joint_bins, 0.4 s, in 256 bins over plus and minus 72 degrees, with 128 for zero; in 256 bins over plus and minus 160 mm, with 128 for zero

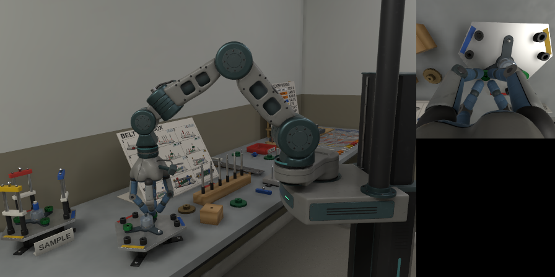R joints -50 50 31 98 0 51 -6, 579 122 94, 0 0 -100, 100 10 0, 19, tips 0 -19 157, 19 0 157, 0 19 157, -19 0 157. Torso joints 589. Base. Camera 401 1010 492, 1 -98 -22, -100 0 -4

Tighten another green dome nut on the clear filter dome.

133 121 126 131 128 127 43 31 128 128 128 128 128 128 128 128 128 128 128 128 128 128 128 128
